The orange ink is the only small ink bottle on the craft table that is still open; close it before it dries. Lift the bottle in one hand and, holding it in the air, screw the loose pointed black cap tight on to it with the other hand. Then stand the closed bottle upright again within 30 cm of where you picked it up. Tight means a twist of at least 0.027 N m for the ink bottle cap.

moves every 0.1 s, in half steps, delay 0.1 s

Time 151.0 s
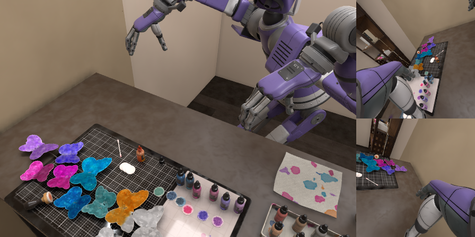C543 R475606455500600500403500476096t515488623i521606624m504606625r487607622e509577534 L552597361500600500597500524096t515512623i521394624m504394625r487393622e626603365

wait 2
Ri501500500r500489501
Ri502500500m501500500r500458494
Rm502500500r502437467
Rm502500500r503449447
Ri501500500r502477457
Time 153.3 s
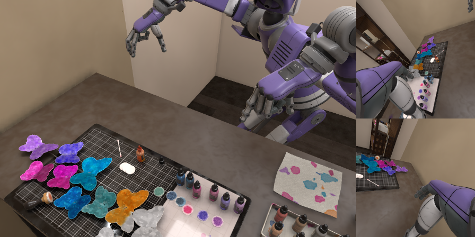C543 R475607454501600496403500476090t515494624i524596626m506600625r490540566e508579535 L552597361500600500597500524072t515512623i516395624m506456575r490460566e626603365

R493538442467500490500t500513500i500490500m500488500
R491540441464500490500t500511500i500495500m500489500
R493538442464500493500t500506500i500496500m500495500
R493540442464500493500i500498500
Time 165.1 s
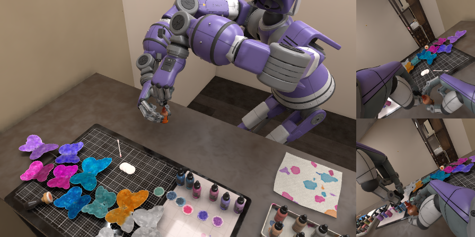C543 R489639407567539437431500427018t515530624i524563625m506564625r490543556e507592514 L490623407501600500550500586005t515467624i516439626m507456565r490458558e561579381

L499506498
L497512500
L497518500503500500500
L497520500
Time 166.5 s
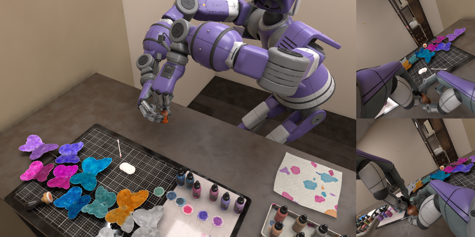C543 R489639407567539437431500427018t515530624i524563625m506564625r490543556e507592514 L490628406500600502550498586005t515467624i515439626m507456567r490459560e562581380

L500506500
L500506500
L500506500
L500506500
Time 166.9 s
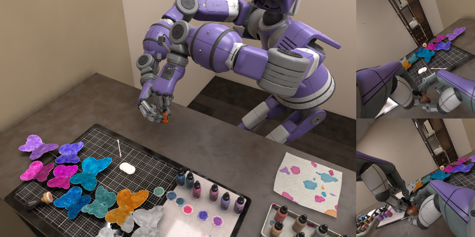C543 R489639407567539437431500427018t515530624i524563625m506564625r490543556e507592514 L490630406500600502551498586005t515467624i515439626m507456567r490459560e561581380

L500508500
hold
L500502500
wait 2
L501500502501528502500t500491498i501509498
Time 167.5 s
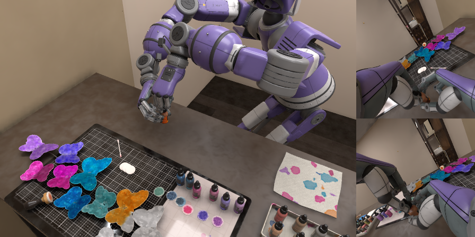C543 R489639407567539437431500427018t515530624i524563625m506564625r490543556e507592514 L490631406500600502551498586005t515467624i515439626m507456567r490459560e561582380

L501500502501560502500t500490498m500500499r500499499e543522464
L502500499501584502500t501489497i502511497m500500498r500499498
L500502500501598502500t501488497i502513496m500500497
L501502502500602503500t501486496i502514495r500499498
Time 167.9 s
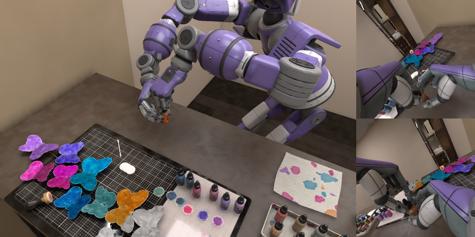C543 R489639407567539437431500427018t515530624i524563625m505564625r490543556e507592514 L490631407500600503585498553004t515467625i516440626m507456566r490458558e573586371

Rm500489496 L501500502500602503500t501484495i502516495m500500498r500499498e549534472
L500500500502600503500t502483494i503517494
L500502500502598503500t502481493i503519493
L500500500502596503500
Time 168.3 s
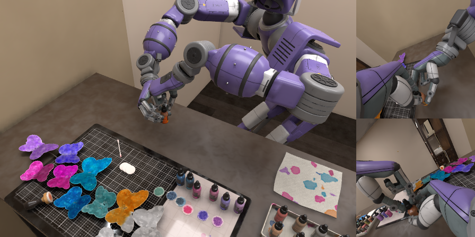C543 R489639407567539437431500427018t515530624i524563625m506564625r490543556e507593514 L490631407500600502598500480003t515466625i515440626m507455563r490457556e580592367

L500500500501598502500e474524505
L500502500500600503500t502482494
L500502500500604503500
L500502500500606503500
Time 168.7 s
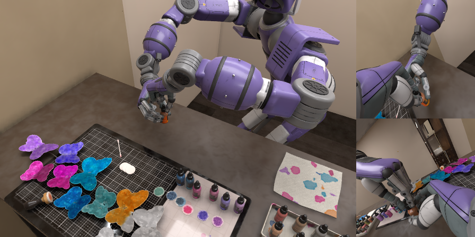C543 R489639407567539437431500427018t514530624i524562625m506564625r490543556e507592514 L490631407500600502558502419003t515466624i515440626m507455563r490457556e570596370

L500500500500604503500t501484495i503517494e412506549
L500500500501572502500t500493498i501508498
L501502502500532500500t499500500i500499500
Lt500501500
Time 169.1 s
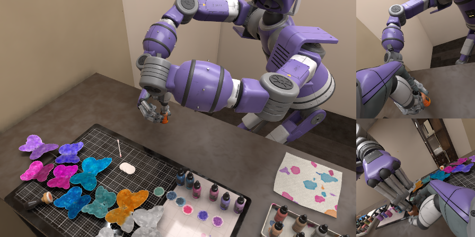C543 R489639407567539437431500427018t514530624i524562625m506564625r490543556e507592514 L490631407499600504501504400004t515467625i515440626m507455563r490457556e558597378

Lt500501500i500498500
L498500501t500501500i499498500
Lt500503500i499496500
Lt500505499i499495499m500500502r500502504
